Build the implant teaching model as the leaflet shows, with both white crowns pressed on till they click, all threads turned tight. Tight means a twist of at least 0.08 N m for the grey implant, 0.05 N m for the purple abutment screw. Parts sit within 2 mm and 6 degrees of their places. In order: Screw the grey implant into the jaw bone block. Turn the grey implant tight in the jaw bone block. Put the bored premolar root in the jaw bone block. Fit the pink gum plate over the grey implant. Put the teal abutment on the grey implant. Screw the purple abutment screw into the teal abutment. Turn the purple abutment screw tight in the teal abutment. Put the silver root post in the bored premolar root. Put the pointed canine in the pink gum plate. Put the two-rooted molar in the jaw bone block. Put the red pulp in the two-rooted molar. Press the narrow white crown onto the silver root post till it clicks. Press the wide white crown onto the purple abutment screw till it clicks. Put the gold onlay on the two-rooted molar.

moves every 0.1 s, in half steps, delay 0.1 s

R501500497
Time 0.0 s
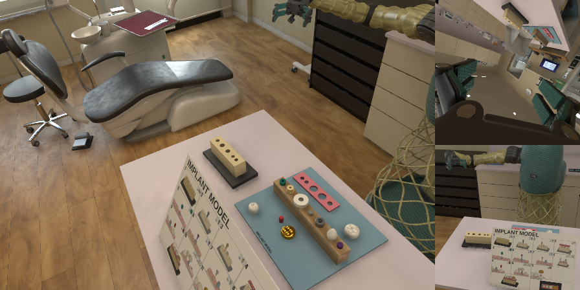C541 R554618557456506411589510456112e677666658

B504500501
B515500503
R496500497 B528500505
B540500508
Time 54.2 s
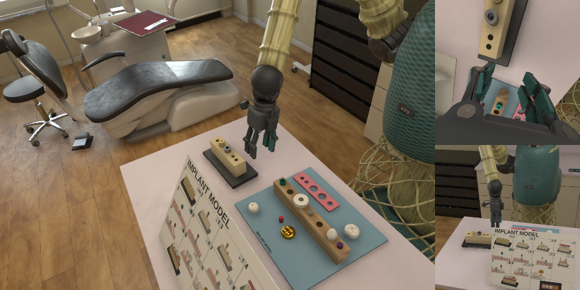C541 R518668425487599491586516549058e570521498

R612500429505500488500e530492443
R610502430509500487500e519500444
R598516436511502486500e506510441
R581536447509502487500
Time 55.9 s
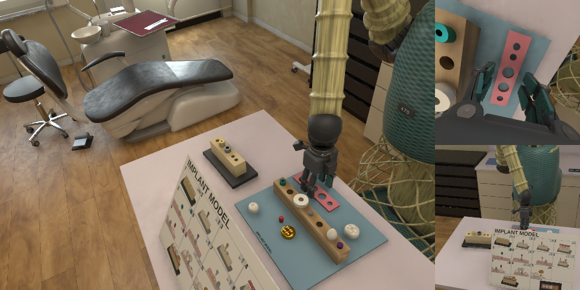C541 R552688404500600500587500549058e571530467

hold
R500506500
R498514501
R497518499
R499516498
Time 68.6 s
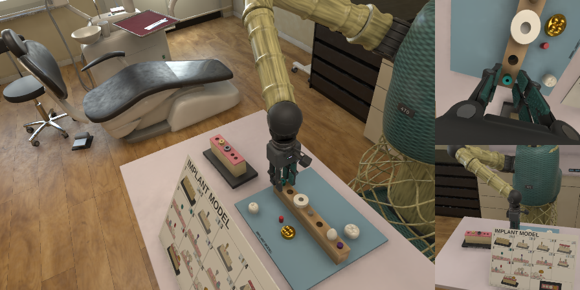C541 R527679404500600500411500455033e523571513

hold
hold
hold
hold
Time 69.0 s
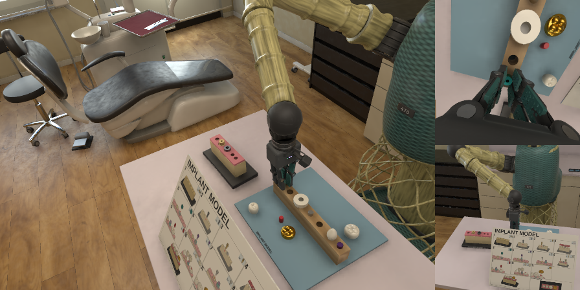C541 R527679404500600500411500455014e523571513

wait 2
R500488500
R498476501e502496513
R491462509
R478458522500498500500
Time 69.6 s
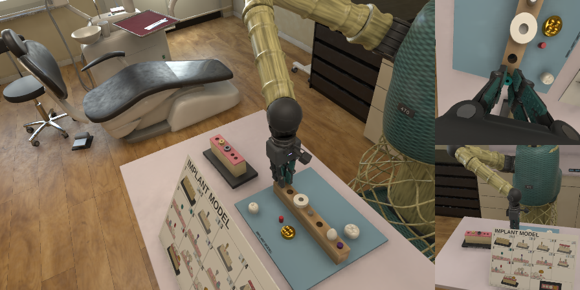C541 R526674405500600500411500455014e524569516

R457466539
R439480557500498500500e501510564
R429486564500496500500e499518570
R430490566e500518567
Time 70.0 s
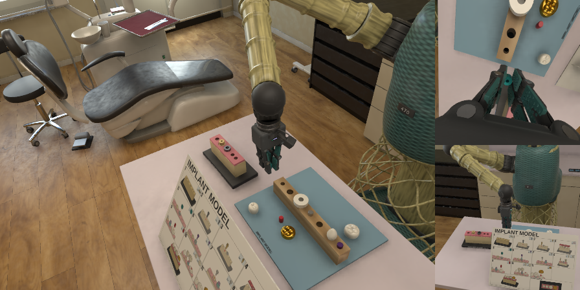C541 R513669416500600500412500453014e524571529

R432488565502498499500e504512563
R429486564502496499500e505514560
R429486564501496502500e506516557
R431490563501498502500e506514553
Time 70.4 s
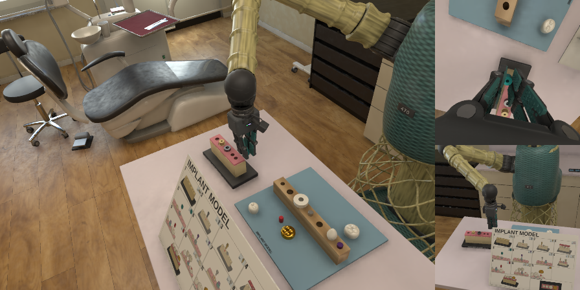C541 R497666431500600500413500451014e525574543

R439492557501498502500e506514544
R448496548
R468508529502498499500
R486516512
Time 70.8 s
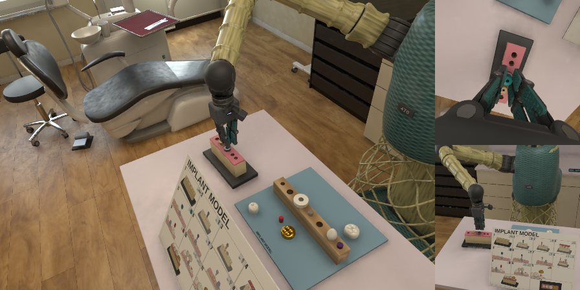C541 R486666442501600500414500450014e526577551

R496514502
hold
hold
hold
